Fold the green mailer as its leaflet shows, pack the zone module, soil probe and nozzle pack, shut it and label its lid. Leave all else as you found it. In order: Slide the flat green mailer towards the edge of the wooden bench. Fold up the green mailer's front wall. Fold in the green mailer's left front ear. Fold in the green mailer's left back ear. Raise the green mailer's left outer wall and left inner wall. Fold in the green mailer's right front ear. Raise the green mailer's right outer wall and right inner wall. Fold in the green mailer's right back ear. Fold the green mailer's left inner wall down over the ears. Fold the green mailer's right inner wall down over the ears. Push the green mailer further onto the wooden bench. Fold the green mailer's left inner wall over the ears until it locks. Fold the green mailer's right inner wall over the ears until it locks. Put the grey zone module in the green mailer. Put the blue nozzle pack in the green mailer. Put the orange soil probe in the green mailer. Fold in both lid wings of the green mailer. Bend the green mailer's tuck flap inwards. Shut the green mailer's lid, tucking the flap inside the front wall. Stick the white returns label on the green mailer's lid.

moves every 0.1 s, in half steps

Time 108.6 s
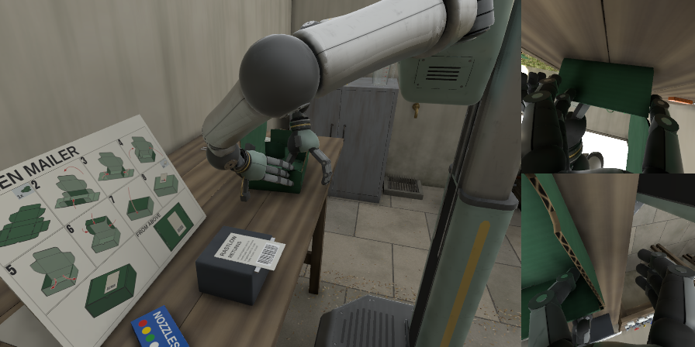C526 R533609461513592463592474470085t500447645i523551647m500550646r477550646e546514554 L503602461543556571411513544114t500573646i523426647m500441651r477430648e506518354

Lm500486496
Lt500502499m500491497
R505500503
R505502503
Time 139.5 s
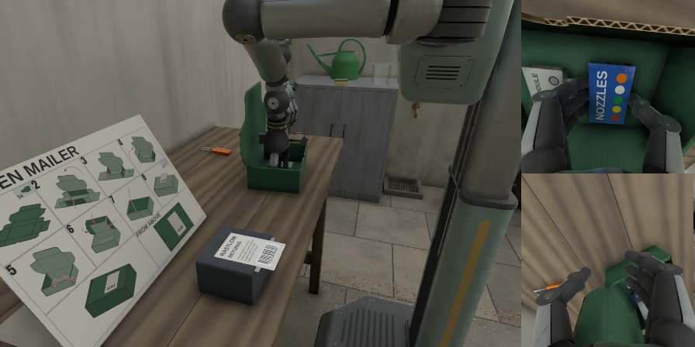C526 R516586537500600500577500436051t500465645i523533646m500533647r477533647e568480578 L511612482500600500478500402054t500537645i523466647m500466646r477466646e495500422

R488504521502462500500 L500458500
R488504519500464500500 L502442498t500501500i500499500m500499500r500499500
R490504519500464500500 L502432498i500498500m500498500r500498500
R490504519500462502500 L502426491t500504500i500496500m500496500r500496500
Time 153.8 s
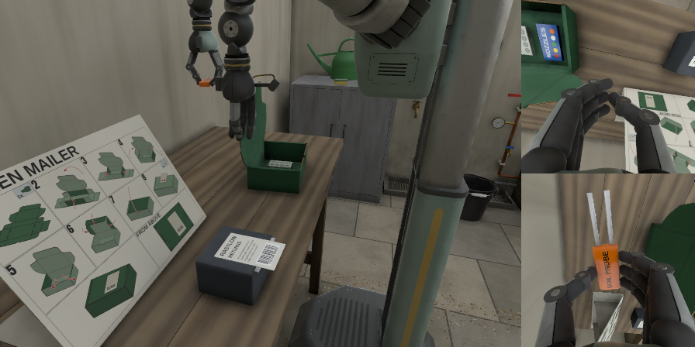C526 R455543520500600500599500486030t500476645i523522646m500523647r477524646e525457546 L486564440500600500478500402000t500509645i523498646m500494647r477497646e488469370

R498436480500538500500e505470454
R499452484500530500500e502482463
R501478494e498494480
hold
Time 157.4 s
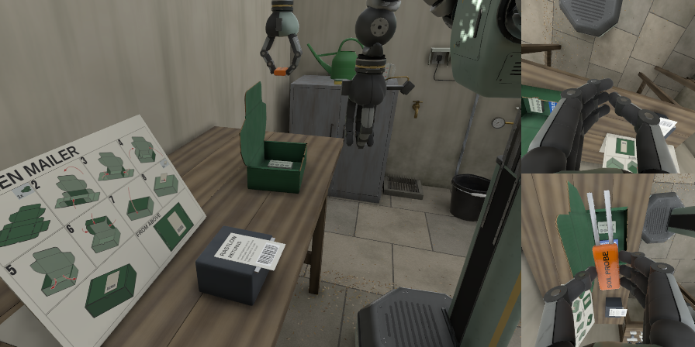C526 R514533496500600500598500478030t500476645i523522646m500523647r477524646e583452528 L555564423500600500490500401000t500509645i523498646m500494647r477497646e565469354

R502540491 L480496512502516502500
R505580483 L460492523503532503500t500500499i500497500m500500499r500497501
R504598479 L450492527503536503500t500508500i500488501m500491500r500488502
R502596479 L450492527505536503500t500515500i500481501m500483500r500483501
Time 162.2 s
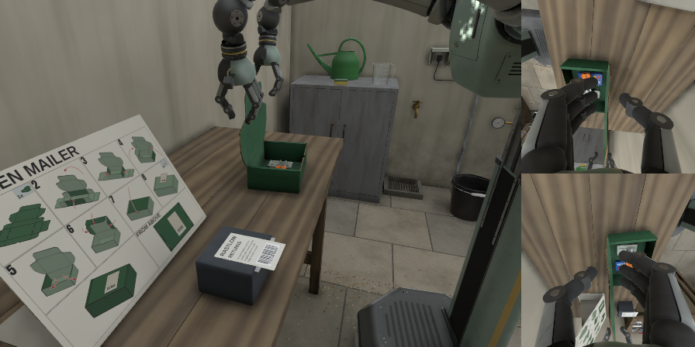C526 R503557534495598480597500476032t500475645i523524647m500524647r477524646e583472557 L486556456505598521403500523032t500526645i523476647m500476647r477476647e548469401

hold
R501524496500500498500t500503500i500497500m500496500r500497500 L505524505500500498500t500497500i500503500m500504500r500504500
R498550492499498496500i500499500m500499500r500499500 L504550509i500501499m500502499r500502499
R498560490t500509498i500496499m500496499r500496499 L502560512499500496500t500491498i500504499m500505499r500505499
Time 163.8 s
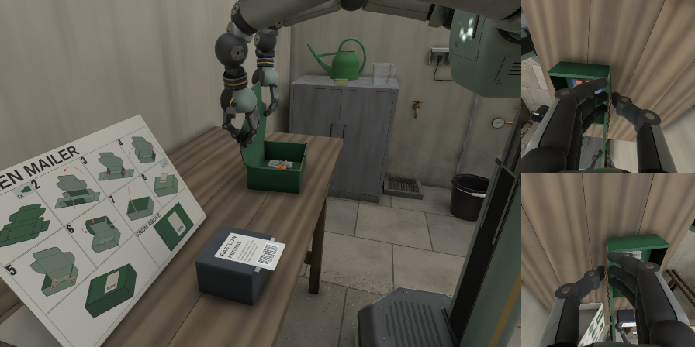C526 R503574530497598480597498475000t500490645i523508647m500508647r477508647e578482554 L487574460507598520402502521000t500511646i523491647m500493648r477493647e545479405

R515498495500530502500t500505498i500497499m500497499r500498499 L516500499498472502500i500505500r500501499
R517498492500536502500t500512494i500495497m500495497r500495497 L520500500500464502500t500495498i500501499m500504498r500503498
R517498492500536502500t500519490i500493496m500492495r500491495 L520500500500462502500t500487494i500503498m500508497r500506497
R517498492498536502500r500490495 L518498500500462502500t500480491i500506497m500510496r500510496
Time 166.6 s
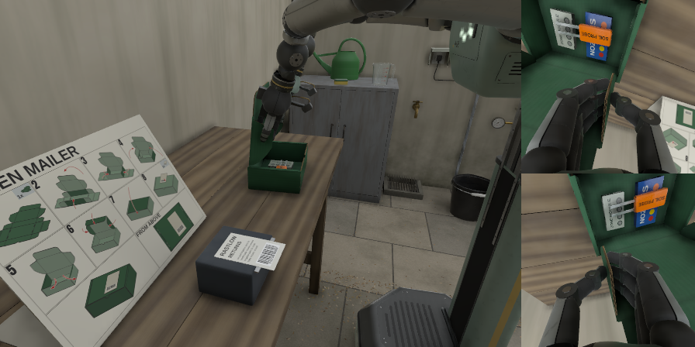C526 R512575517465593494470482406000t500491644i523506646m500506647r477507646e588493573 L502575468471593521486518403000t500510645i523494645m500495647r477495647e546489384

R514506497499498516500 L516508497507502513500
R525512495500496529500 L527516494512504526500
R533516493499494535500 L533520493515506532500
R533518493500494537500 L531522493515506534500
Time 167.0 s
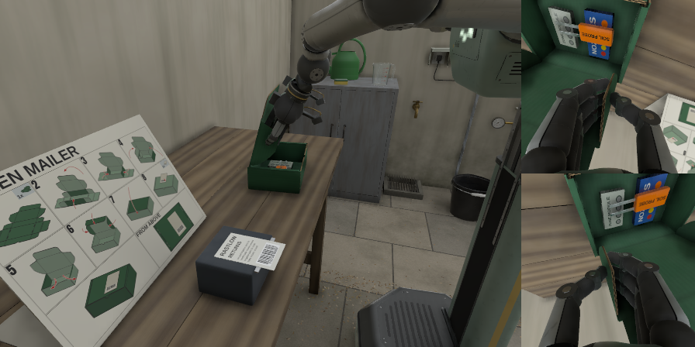C526 R517578517446584492477476406000t500491644i523507646m500506647r477507646e595497581 L506577466455584530480524405000t500509645i523494645m500495647r477494647e548493375

R529522494500494537500e546540541 L529526494515508534500
R525524495500492537500e549542539 L529528494515510534500
R525526493500490537500i500492497m500489495e553546538 L527530494515510532500t500482491i500509496m500513493
R525528495502490536500e554552533 L527532494513510532500
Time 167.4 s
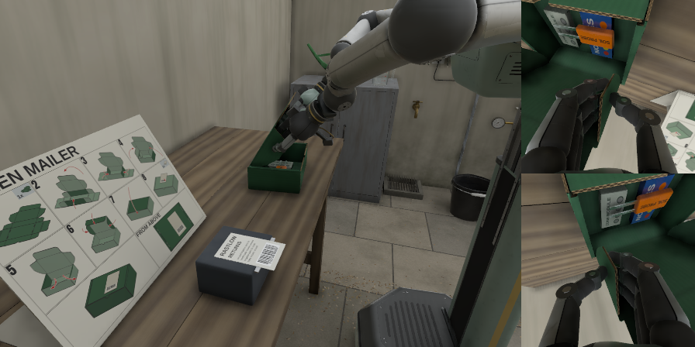C526 R522584515426567489490472405000t500491644i523508647m500507647r477506646e606506590 L511583465439567542468528409000t500509644i523493646m500495647r477495647e554503363

R522528495503490532500e550560524 L523532495511510532500
R520528498505490532500e542566514 L521534493509510531500e533570471
R518532498505490532500e533572501 L519536492509510531500e531582481
R515534501505492534500e524580489 L517538492507510531500t500483492i500511495e526584497
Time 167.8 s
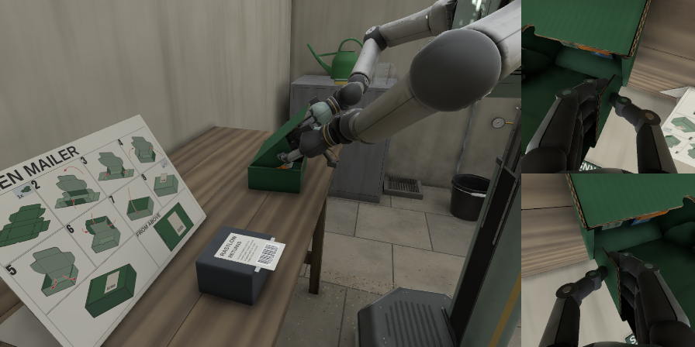C526 R526590515414549486502475403000t500492644i523508647m500507647r477506646e615520593 L515589464428548550457526414000t500509644i523493646m500494647r477494647e561517356

R513536501507492535500e513580477 L515540493506510536500e521584514
R511538502510494537500 L513542493506508538500e516580527
R508530500508496529500 L511534494504504528500e510558527
R504514499 L507518496501502514500
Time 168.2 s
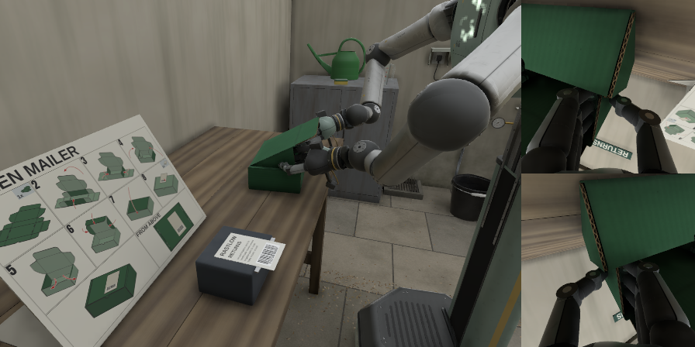C526 R528596515406530485510482402000t500492644i523507647m500507647r477508646e617535588 L516595463422530555449519416000t500509644i523494646m500494647r477493647e564533360

Rt500516492i500491496m500488494
hold
hold
Lm500515493r500511495
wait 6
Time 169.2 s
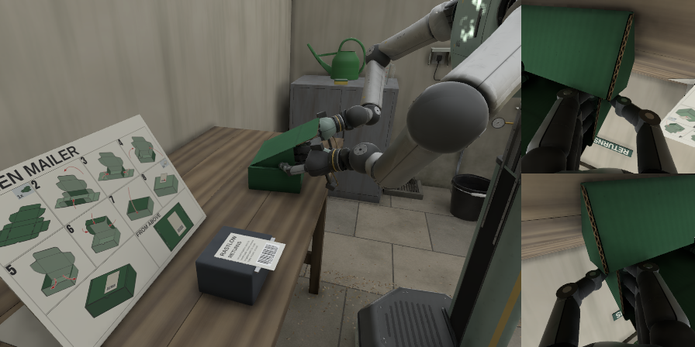C526 R528596515406530485510482402000t500492644i523507647m500507647r477508646e617535587 L516595463421529555448519416000t500509644i523494646m500494647r477493647e565534360

R500492498498500492500 L502496502496502493500
R496482499498500482500 L498486502494502481500
R492474500497500476500 L494476501491500475500
R492470500497498474500 L492474502489500476500
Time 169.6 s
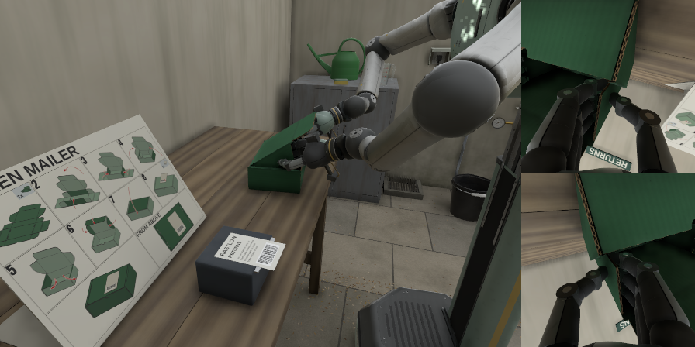C526 R527593515410541484507479402000t500492644i523507647m500507647r477507646e617529591 L516592463426541553451521415000t500509644i523494646m500494647r477494647e564526357

R494470499498498472500 L492474502491500475500
R494470499498500472500t500515493r500491497 L492474502490500473500t500485493r500510496
R496474501500500480500t500507497i500495498m500494497r500496499 L496478499492502479500t500493497i500505498m500507497r500505498
R498480502501498487500t500500499i500499500m500501500r500501500 L500484498494502489500t500500499i500500501m500499500r500499500
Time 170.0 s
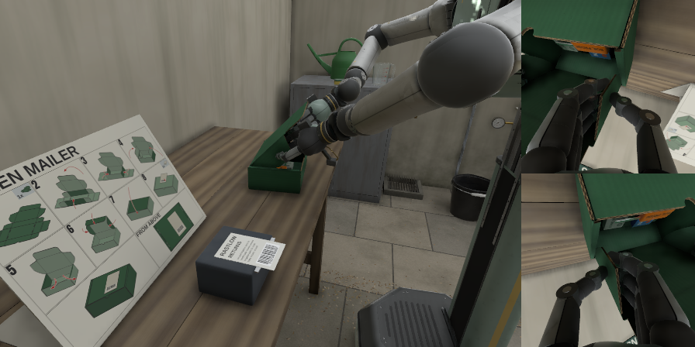C526 R525588516418556484504478403000t500491644i523507647m500507647r477508647e617518594 L514587463433556550455523414000t500510645i523494646m500494647r477493647e562515353

R502486500t500499500i500501500 L502490498495504495500t500501500i500499500
R502486500501498496500r500500499 L502490500497504497500i500499500m500499500
R502488500501496496500t500500499i500502500m500501500r500500499 L502490500497502497500i500499500r500499500
R500488500501496496500t500499500i500502500m500502500r500501500 L502490500497502497500t500501500i500498500m500499500r500499500
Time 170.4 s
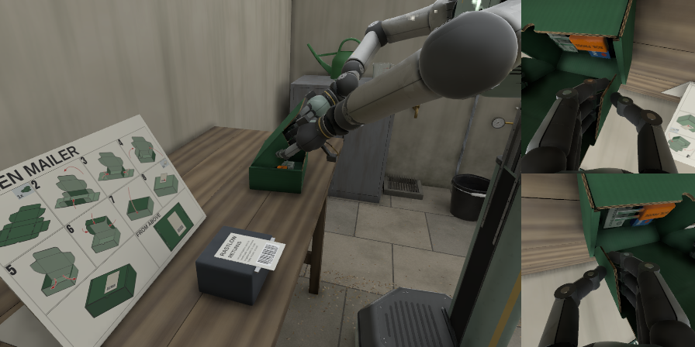C526 R525586516421559483505479402002t500489645i523509647m500509647r477509646e617515595 L514585463436559549454522414001t500512645i523493646m500492647r477491647e562512353

R502488502501498496500t500496500i500506500m500506500r500505500 L502490500497504497500t500505500i500494500m500495500r500494500e495484503
R504488499501498496500t500491500i500509500m500509500r500509501 L504488499t500510499i500491500m500490499r500491499e493480506
R512480498t500489499i500509499m500509499r500509500e498482502 L510478498498502498500t500512499i500490500m500489499r500490499e498484498
R522468495t500493500m500506500r500506500e506478507 L522468495t500507500e502486491
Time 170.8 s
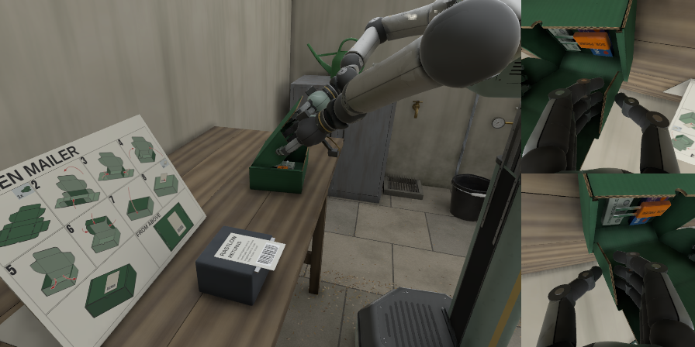C526 R527582516423561482506479402019t500480644i523517647m500517646r477517646e617512596 L515582463438561550452521415020t500521644i523484646m500483646r477483646e562509352

R536458494500498500500t500497500i500503500m500503500e517482513 L533458491500502500500t500502500m500496500r500497500
R543450493498496502500e526480517 L543450489502504502500
R544456507493490506500e554482525 L538456476508510500500
R539472529487482507500t500501500 L522470459514516499500
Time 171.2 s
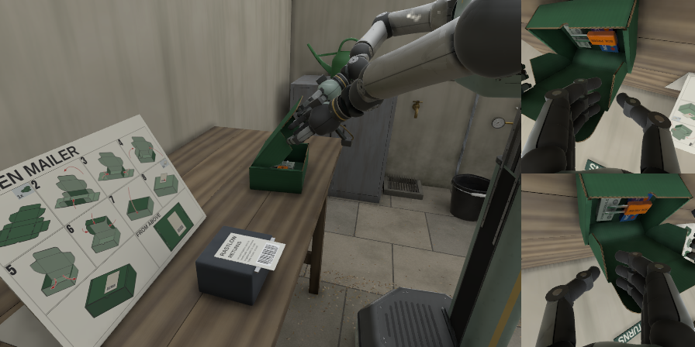C526 R535573516422558476512475404023t500479645i523519647m500519647r477519646e624508600 L523572458441559556448525418023t500522644i523481646m500481646r477481647e567505345

R531482551483476506500 L508482443520522500500
R527490562479472507500 L500490433522528499500
R519494549483478508500 L497494446516522499500
R509496523 L499498476508510498500
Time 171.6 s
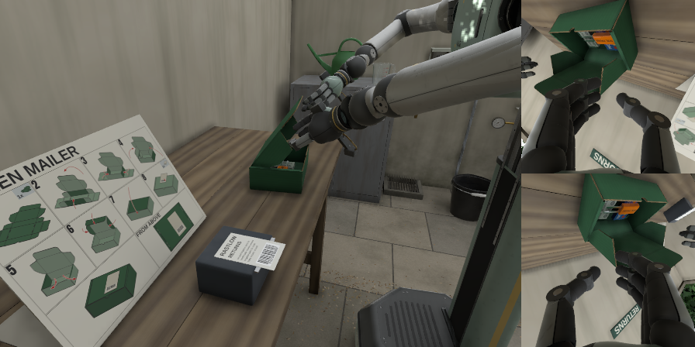C526 R540571526425551457528465410022t500479644i523519647m500519647r477519646e646506606 L523570447451551571436534431023t500522644i523481646m500481646r477481647e585504331

R501500504
hold
Rt500499500m500501500r500501500 Lt500501500i500498500m500498500r500498500
R502490498507496503500t500497500i500503500m500503500r500503500 L489498498495506503500t500504500i500495500m500495500r500495500
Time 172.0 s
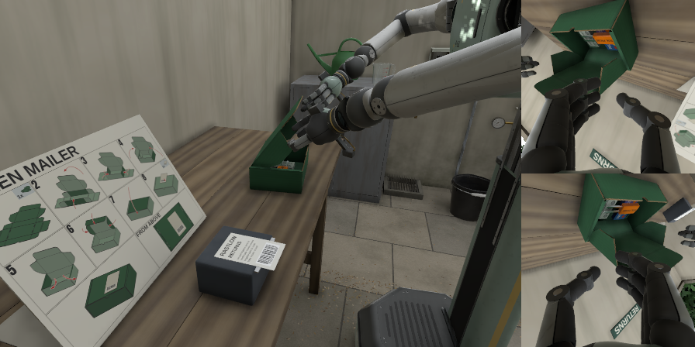C526 R540571527426551456529465411023t500479644i523519647m500519647r477519646e647506606 L522571447453551572435535432024t500522644i523480646m500480646r477480647e586504330

R499476494516488507500 L468500494485518507500t500508500i500492500m500492500r500491500
R494468491520482508500 L454504493479526508500t500510500i500490500m500490500r500489500
R492466491521480510500 L447504493477526509500t500512500i500489500m500489500r500489500
R494468491521480510500 L447504493477526509500t500512500i500488500m500488500r500489500
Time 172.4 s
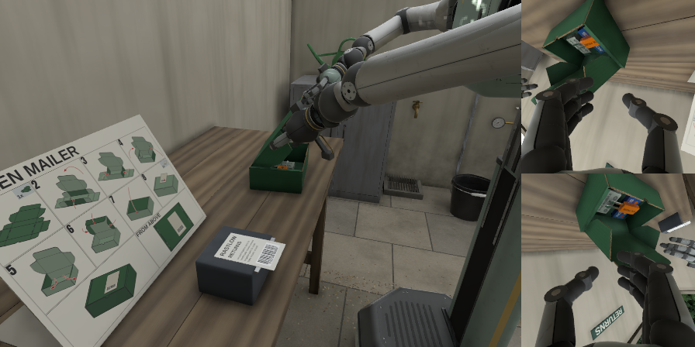C526 R539565525428552455541479411027t500477645i523522647m500522647r477522646e646503606 L513571446461558572423522440043t500531645i523470646m500470647r477470647e580502334

R496466491522480510500 L449504492475526507500t500512500i500488500m500488500r500489500e452478535
R496464491522482510500 L449502492475526509500t500512500i500488500m500488500r500488500e449476537
R496466491522482510500 L450502494477526509500t500513500i500488500m500488500r500488500e451478539
R494468489521480510500 L450504505477526509500t500513500i500488500m500488500r500488500
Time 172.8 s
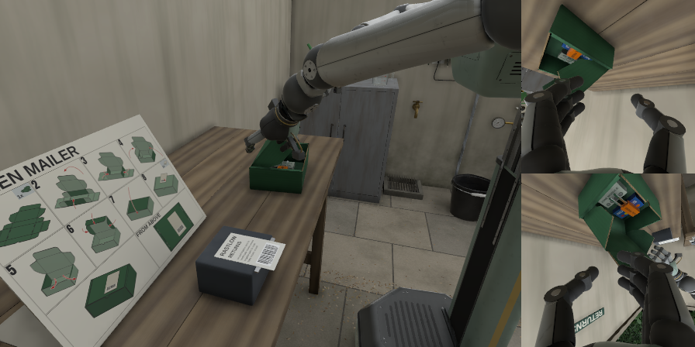C526 R537558523431555453554497416028t500477645i523522647m500522647r477522646e643500606 L502573444471568567411507454070t500544645i523456647m500456647r477456647e571498341

R494466489521480510500 L447506519477526509500t500510500i500491500m500491500r500491500
R494468491522482510500 L446510542477526507500
R493466487522482510500 L444512563477526509500
R493468477521482510500e465472491 L447514579475526509500t500502500
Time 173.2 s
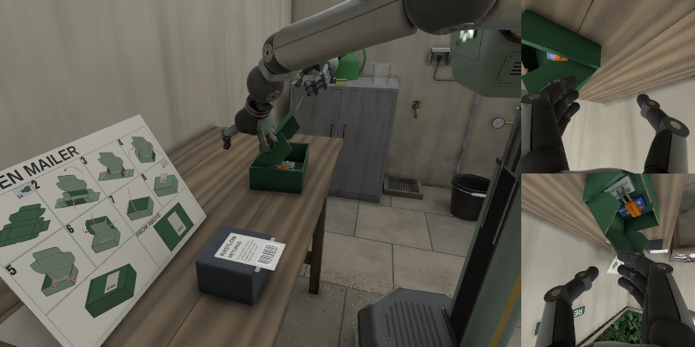C526 R535550520434558453567517427028t500477645i523522647m500522647r477522646e639497605 L488576455480578559403494476088t500554645i523448647m500448647r477448647e556494359

R493470465521480510500e454470487 L450514584475526509500
R492472451522480510500e443476483 L455514587477526509500
R493476440522482510500 L464518589477526509500
R495484436521482510500 L472522590478526511500
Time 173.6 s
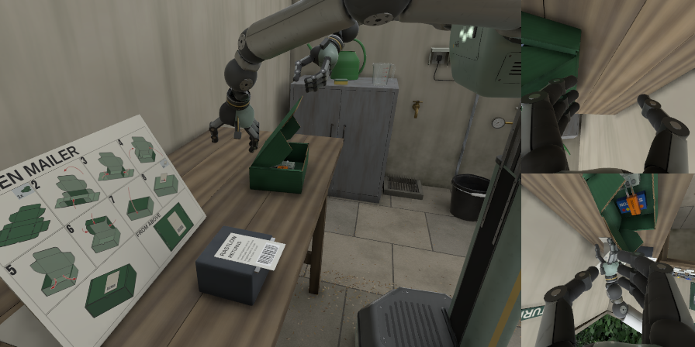C526 R533545509436561453575533442028t500477645i523522647m500522647r477522646e628491602 L479581475486587548401485499089t500554645i523448647m500448647r477448647e545491388

R497490437521480510500 L476522591478524511500
R501498438522480510500 L479524586477524509500
R503504438522482510500 L484526579479522508500
R504508442521482510500e441482463 L494530557485516507500
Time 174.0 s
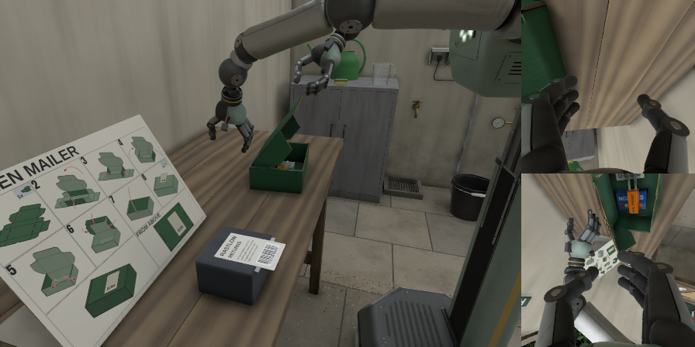C526 R532545496439564454579547460028t500477645i523522647m500522647r477522646e614487595 L474587493488592536404480519089t500554645i523448647m500448647r477448647e545495422

R506510441521480510500e445480461 L502536530493508506500
R508512439522482510500 L509542506
R505512438522482510500 L515546495500500502500
R504508452516486509500 L513534493
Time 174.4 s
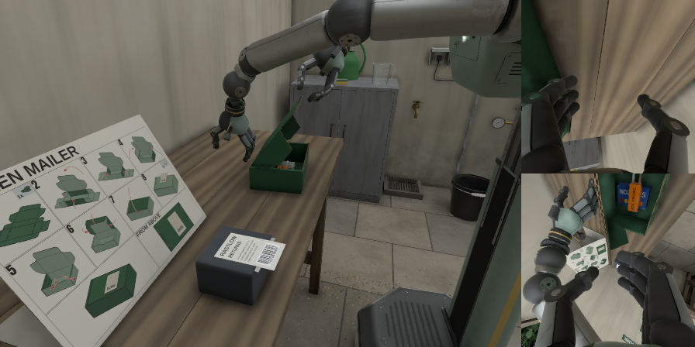C526 R533548485440567456580556478028t500477645i523522647m500522647r477522646e602483586 L476595496488593535405479522089t500554645i523448647m500448647r477448647e546502429

L507514496500500500500
hold
hold
hold
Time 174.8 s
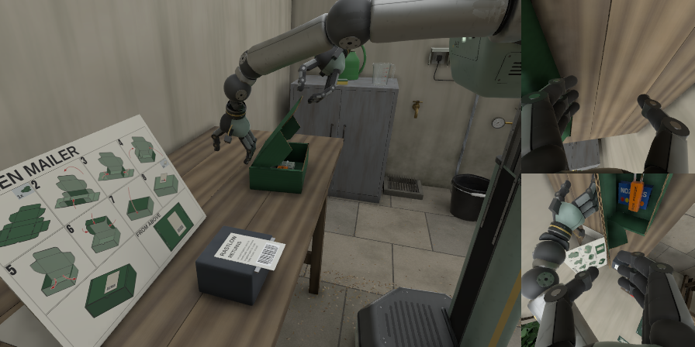C526 R533549483440567456579558482028t500477645i523522647m500522647r477522646e600483584 L476597496488593534405479522089t500554645i523448647m500448647r477448647e547503429

hold
hold
R501498494 L505496493
L505496493
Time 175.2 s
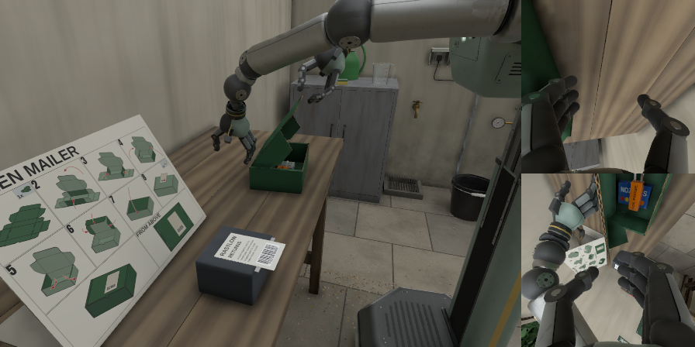C526 R533549483440567456579558482028t500477645i523522647m500522647r477522646e600483584 L476597495488593534405479522089t500554645i523448647m500448647r477448647e546503429

hold
R502498498
hold
Ri500498500m500499500r500499500
R494512499i500499500r500499500 L507500496
R484528499t500504499i500497499m500497499r500498499 L509504494
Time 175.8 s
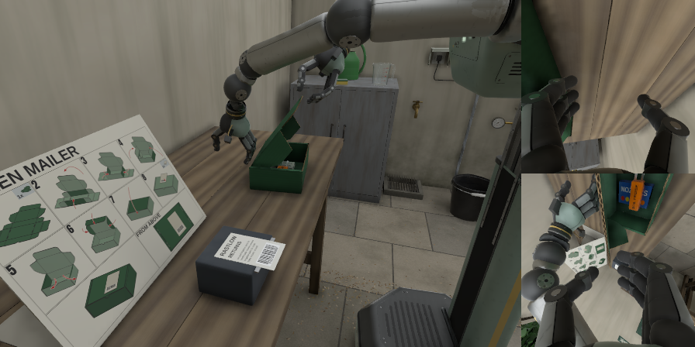C526 R532549483440567456579558482027t500477645i523521647m500521647r477521646e599483584 L477597495488593535405479522089t500554645i523448647m500448647r477448647e546502428

R480536500t500502500i500497500m500497500r500498500 L510504492
R480534502t500504500i500495500m500495500r500496500 L510506492
R482530502i500495500 L509504492
R482524502500500500500t500503501m500497500r500496500 L511504494
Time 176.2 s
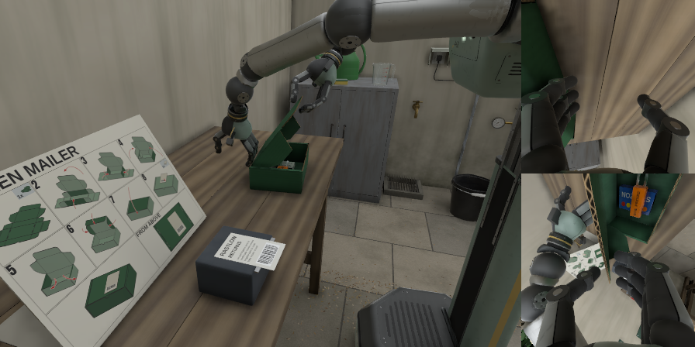C526 R527557483441567456579558482019t500480644i523517647m500517647r477518646e598489583 L478599494488593535405479522089t500554645i523448647m500448647r477448647e545502425

R490516502t500500501i500499500m500499500r500500501 L509502496
Rt500506498i500497499m500496499r500497499
R502500500t500502500i500499500m500499500r500498500
Rt500503499 Lm500499500
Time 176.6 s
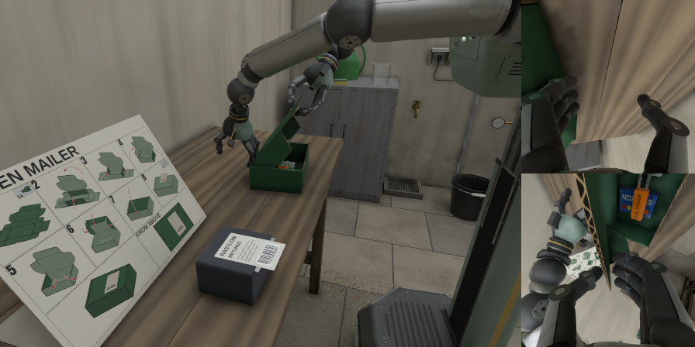C526 R526560484441568456579558482013t500483644i523514646m500514646r477515646e597491583 L479599493488593535405479522089t500554645i523448647m500448647r477448647e545502425

Rt500499501r500500501
Rt500502500i500497500m500497500r500497500 L503498497
Rt500503501i500495500m500495500r500495500
Rt500504500r500495500
Rt500504500i500495500m500495500r500495500
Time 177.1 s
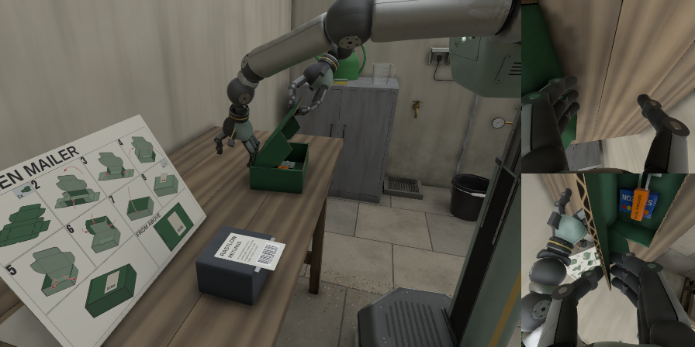C526 R526560484441568456579558482007t500486645i523510646m500510646r477511647e597491583 L479599493488593534405479522089t500554645i523448647m500447647r477448647e545502425

Rt500505500i500495500m500495500r500495500
Ri500495500m500495500r500495500
Rt500504500i500496500m500496500r500495500 Lm500499499
Rt500503499i500499499m500499499r500498499
Rt500508496i500497498m500497498r500496498 Lm500498499
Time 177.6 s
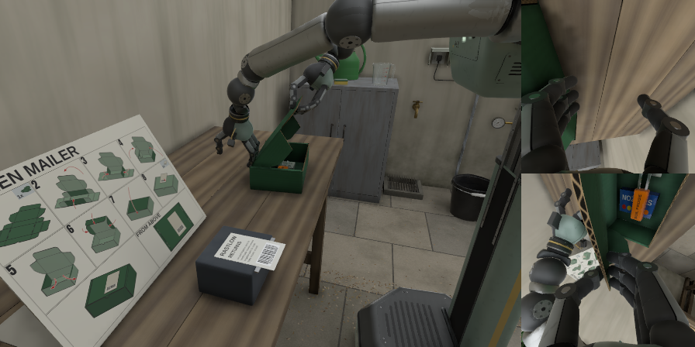C526 R526560484441568456579558482000t500489645i523506647m500507647r477507647e597491583 L479599493488593534405479522089t500554645i523448647m500448646r477448647e545502425

Rt500514493i500494497m500494497r500494497
Rt500514493i500493497m500493497r500493497 Lm500498500
R507502496502500512500i500492497m500492497r500492497
R511508496506500527500e506522507
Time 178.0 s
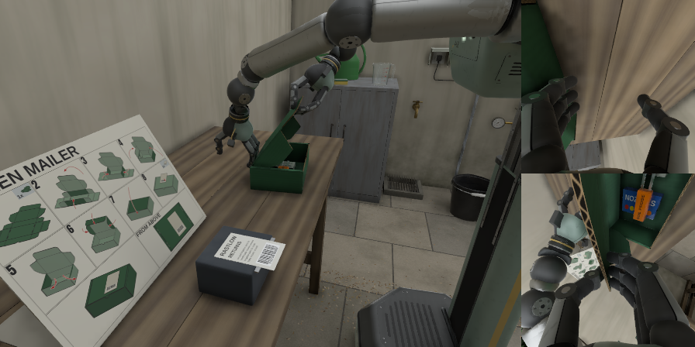C526 R526560483437564457576563483000t500490644i523506646m500506646r477506647e597492583 L479600493488593535405479522090t500554645i523448647m500446646r477448647e545502425

R513512495507500533500
R513512495507500535500m500493497
R513514495508500537500
R513514495508500537500r500495497
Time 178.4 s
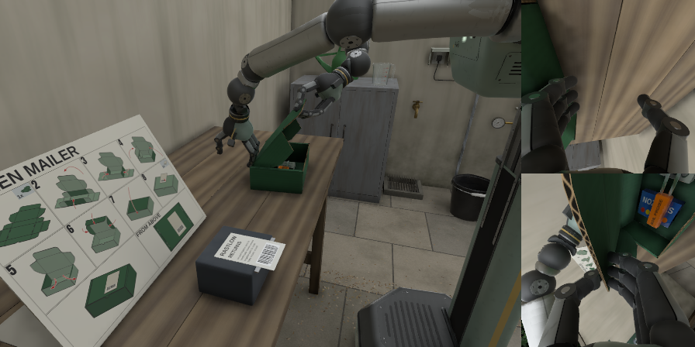C526 R529563483422548460557581487000t500489645i523507647m500506646r477504646e600501586 L479599493488593535405479522090t500554645i523448647m500447646r477448647e545502425

R511516496507500535500
R508518498508500537500i500491496r500497498e517600494 Lm500499501
R504518501508500537500e515604483
R504522501508502537500e504592471
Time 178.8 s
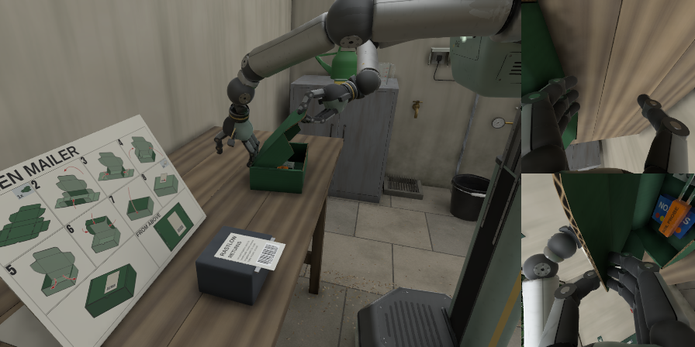C526 R531565482412529462535594492000t500489645i523508647m500505646r477503645e603520585 L479599493487593535405479522089t500554645i523448647m500448647r477448647e545502425

R502524500508502539500t500515493i500490496m500495498r500499500
R500526500508502539500 Li500499500m500498499r500498499
R495528503508502537500
R493530504510502537500 Li500498500
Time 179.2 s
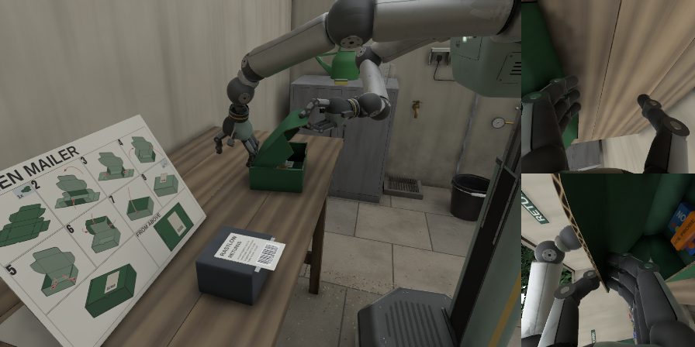C526 R531570482407506463508600497000t500489645i523506646m500505646r477503645e604536578 L478599493487593535405479522087t500555645i523449647m500450647r477450647e545502425

R491532504510502537500e520566467 Lm500495499r500495500
R491532504510502537500e528566469 Li500497500
R487532505510502537500i500494498r500497499e528562468 Li500497500r500495500
R481530506508502537500i500496498r500495498e525558462 Li500497499m500495499r500495499
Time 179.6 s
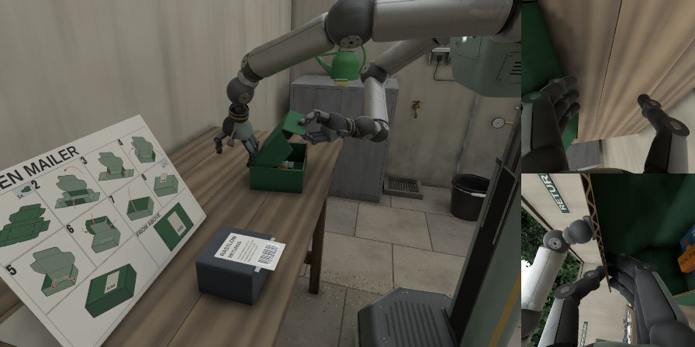C526 R529575482409483463480598504000t500489644i523503645m500505646r477507647e609549571 L478599493488593535405479521089t500555645i523447647m500448647r477448647e545502425

R479532507507502535500e521556457 Lm500495499
R477532507507502533500i500498499r500491496e519552453
R483522506505502523500e511536465 Lm500495499
Ri500500501r500488495
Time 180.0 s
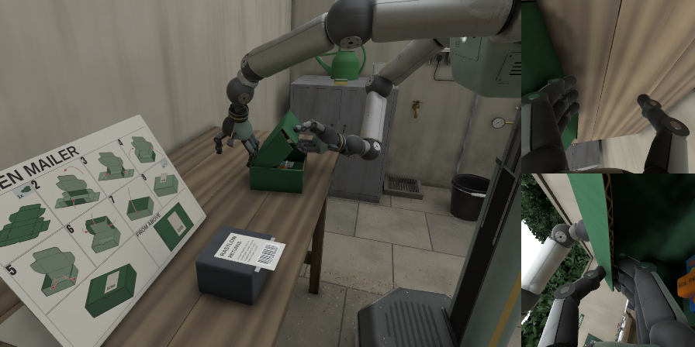C526 R526580483414466462460591509000t500489644i523502645m500506646r477510648e613560563 L478599493488593535405479521089t500554645i523447646m500447647r477447647e545502425

R498504502 Lr500495499
Ri500497498 Lm500495499
hold
Li500499500
Rt500513494i500499499m500496498r500489495
Rt500506498i500499500m500498499r500495498
Rt500499500i500500501m500501500r500501500
Ri500501500
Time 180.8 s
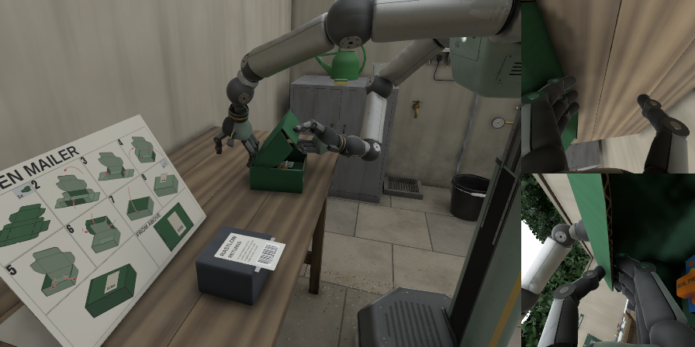C526 R526580483414466463461591509002t500487645i523501645m500506646r477511648e613560562 L478599493488593535405479521090t500554645i523446646m500447647r477447647e545502425

Rm500501500r500501500 Li500500501
Rt500501499i500502500m500502500r500501500 Li500501500
Rt500500499i500503500m500503500r500503500
Rt500496499i500508501m500507500r500507499
Rt500492499i500514501m500511500r500508499
